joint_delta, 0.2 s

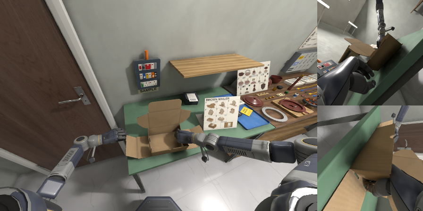R joints 56 75 -131 93 65 4 -57, 503 -146 22, 72 3 -69, -7 100 -2, 0, tips 13 41 125, 21 53 125, 4 52 124, -12 52 121, -28 53 109. L joints 72 40 -82 57 128 -76 -123, 480 223 29, 40 -59 -70, -7 74 -67, 9, tips 15 -36 124, 21 -59 125, 4 -59 125, -13 -59 122, -28 -61 109. Torso joints 582. Base. Head 0 43. Camera 112 2 669, 73 0 -68, 0 -100 0

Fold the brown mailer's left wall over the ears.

R501483488476489520490501t505529486i499487494m501494497r500498499l500499500 L497501501497501498499499t500500500i500501500m500500500r500500500l500500500 T499 B500500500
